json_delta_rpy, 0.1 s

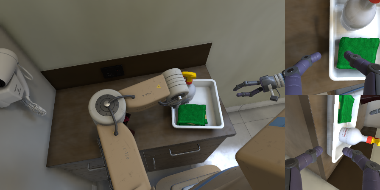R 431 -250 89, 26 80 -54, 16 51 84, 38, tips 0 -27 146, 0 27 146. L 444 69 121, 32 -17 -93, -25 -96 9, 44, tips 0 30 146, 0 -30 146. Camera 73 250 843, 53 -7 -84, -25 -96 -8

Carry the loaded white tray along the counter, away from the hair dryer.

{"done": true}
